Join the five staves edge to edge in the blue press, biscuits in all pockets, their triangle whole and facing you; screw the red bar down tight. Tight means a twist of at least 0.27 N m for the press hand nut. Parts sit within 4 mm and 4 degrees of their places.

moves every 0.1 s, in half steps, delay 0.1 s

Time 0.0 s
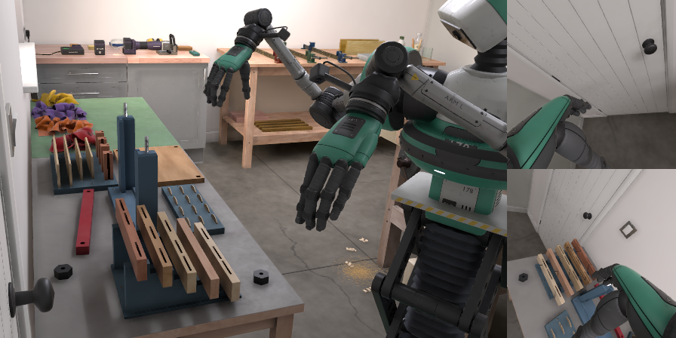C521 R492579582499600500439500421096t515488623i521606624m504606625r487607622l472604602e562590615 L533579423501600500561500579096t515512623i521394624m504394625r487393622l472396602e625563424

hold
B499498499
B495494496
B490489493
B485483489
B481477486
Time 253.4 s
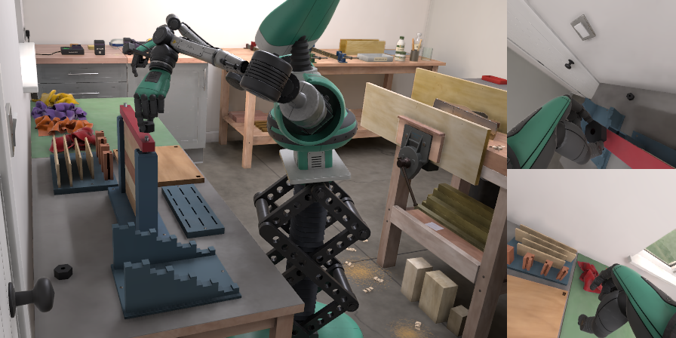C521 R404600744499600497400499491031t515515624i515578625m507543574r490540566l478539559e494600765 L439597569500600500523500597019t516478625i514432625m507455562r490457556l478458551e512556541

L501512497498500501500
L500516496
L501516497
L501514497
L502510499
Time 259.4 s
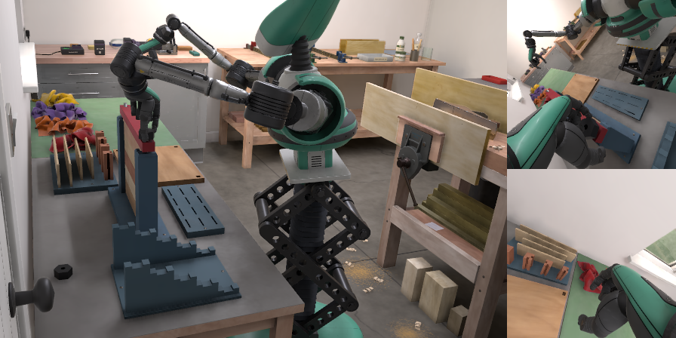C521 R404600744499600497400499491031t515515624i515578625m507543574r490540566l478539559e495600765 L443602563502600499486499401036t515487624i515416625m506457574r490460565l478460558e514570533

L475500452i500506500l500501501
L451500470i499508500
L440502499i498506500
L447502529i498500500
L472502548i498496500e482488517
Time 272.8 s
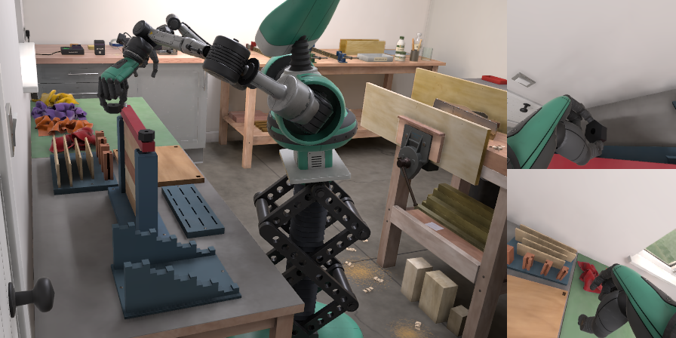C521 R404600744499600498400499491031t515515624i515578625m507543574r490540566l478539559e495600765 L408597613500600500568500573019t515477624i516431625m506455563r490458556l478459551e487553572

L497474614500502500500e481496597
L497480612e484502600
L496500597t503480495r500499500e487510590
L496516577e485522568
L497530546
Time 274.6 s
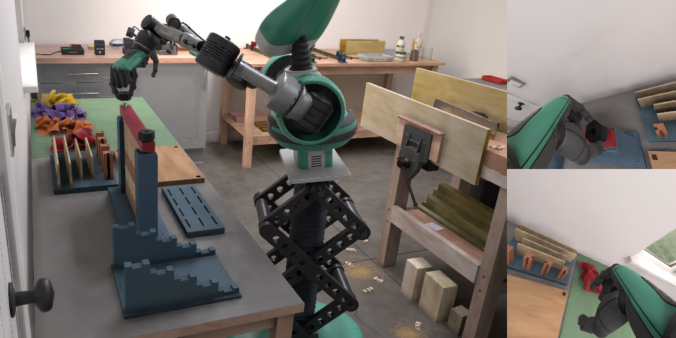C521 R404600744499600497400499491031t515515624i515578625m507543574r490540566l478539559e495600765 L407598646501600500569500572019t516477624i516431625m506455563r490457556l478459551e481556600

L503516501
L500514500
L500512500500508500500
L499506498500544500500
L499504498499586498500e509492410
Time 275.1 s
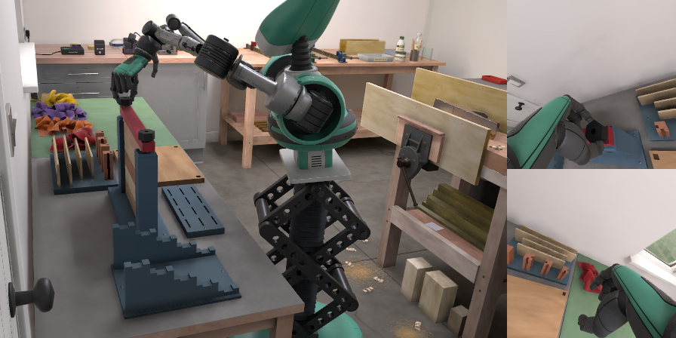C521 R404600744499600497400499491031t515515624i515578625m507543574r490540566l478539559e495600765 L407602646501600498570501571019t517477624i516431625m506455563r490457556l478459551e480557599

L501504497501612497500
L501502497501618497500t500479495
L499502498502618499500e508536404
L499502498502618499500
L501502497502618499500
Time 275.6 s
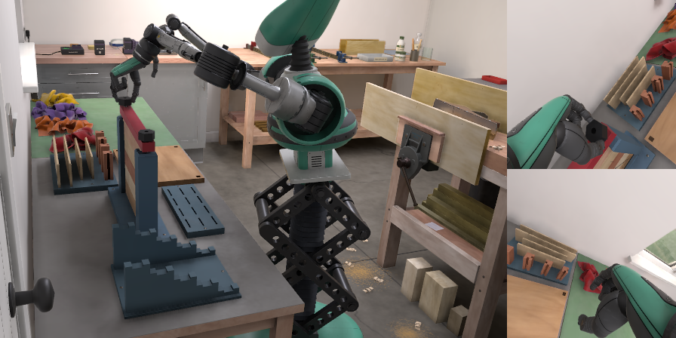C521 R404600744499600497400499491031t515515624i515578625m507543574r490540566l478539559e495600765 L407602646501600498600499494019t518477624i516431625m506455563r490457556l478459551e482559577

L498502496502612499500t499484496i502516496e489558472
L498500496502574499500t500495499i501506499
L500498496502532499500t500501500i500501500
Lt500502500i500499500
L501500497500502500500t499503500i500499500
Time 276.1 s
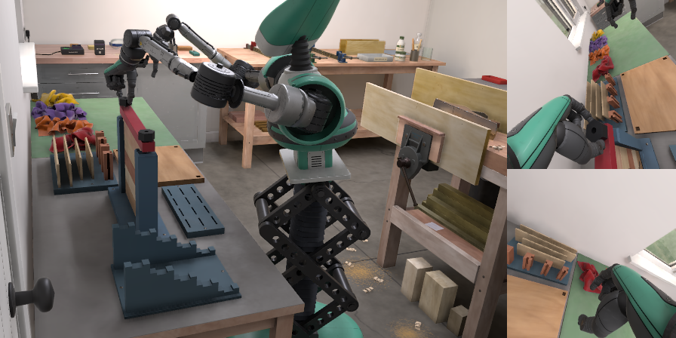C521 R404600744499600497400499491031t515515624i515578625m507543574r490540566l478539559e495600765 L407602646501600498570498429021t519478624i516428626m506455563r490457556l478459551e480569570

Lt499503500i500499500
Lt499506500i500496500m500500502r500501501l500501501
Lt498507500i499492499m500501506r500500503l501502503
Lm500502507r500501504l501501505
L504498500t498503500i500496500m500501507l500501504
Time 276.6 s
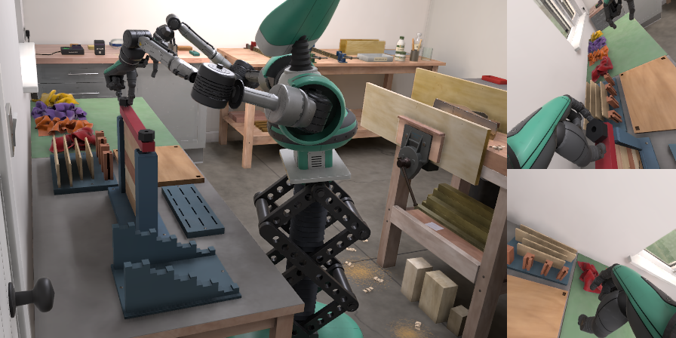C521 R404600744499600497400499491031t515515624i515578625m507543574r490540566l478539559e495600765 L407602646501600498570498428029t517484624i515423626m506456565r490458557l478460552e480570570

L517496503502500499500m500500505r500503504
L532496503m500500504r500502504l500500503
L546498499503500501500i500501500m500500502r500502503
L551500487r500500502
L546500470r500500502l501500502e526496455
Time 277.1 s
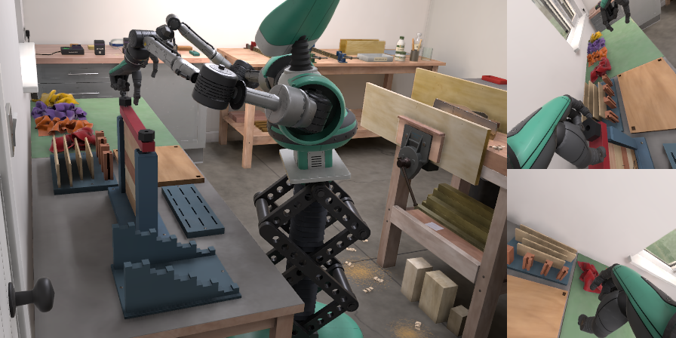C521 R403600744499600497400499491031t515515624i515578625m507543574r490540566l478539559e495600765 L412602646501600499570499428035t516487624i515416625m506457574r490460564l478461558e482569566

L526498452i500506500e526496457
L497500442i499507500r500499501
L467500447
L444502469
L442504503i498496500
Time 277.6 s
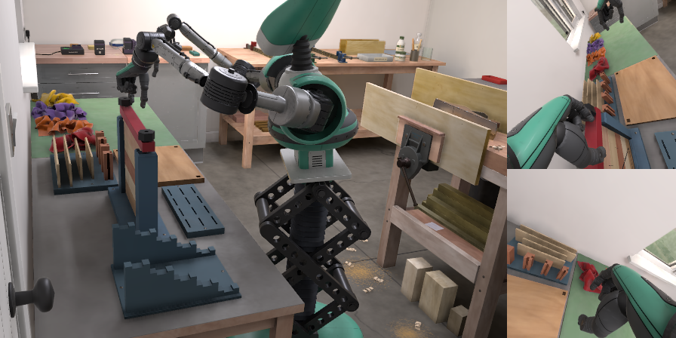C521 R404600744499600497400499491031t515515624i515578625m507543574r490540566l478539559e495600765 L416601636500600500569499428030t515487624i516426625m506457574r490460566l479461559e486570559

L456504534i498494500
L480502551i499492500
L507500554i499492500
L530500546i501495500
L547500525e508488488
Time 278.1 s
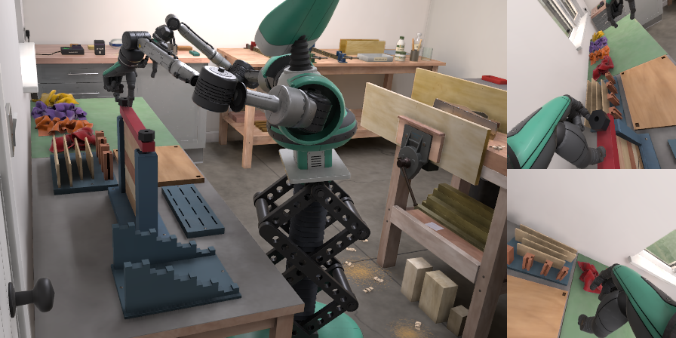C521 R403600744500600498400499491031t515515624i515578625m507543574r490540566l478539559e495600765 L408602643501600499570499429035t515487624i513417625m506457574r490460566l479461559e482570566

L550498499i502502500e518490472
L545498473i502504500e525496458
L525502453i501507500e523504459
L496500444i500509500
L467500447i499509500
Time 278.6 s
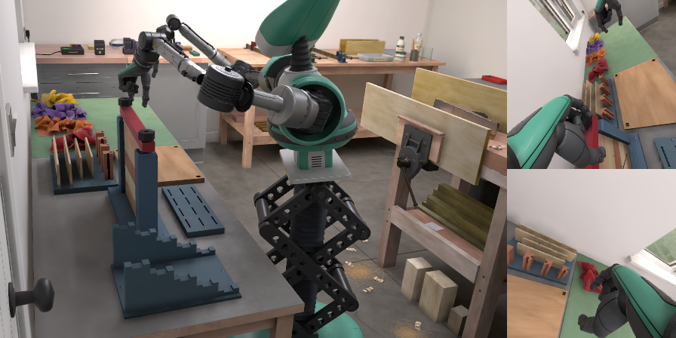C521 R404600744499600497400499491031t515515624i515578625m507543574r490540566l478539559e495600765 L419602643500600500569499428037t515487624i518414625m506457574r490460566l479461559e486569559

L443502467
L441504501i497497501
L453504533i497494501
L478504552i497491501
L506502555i499491500
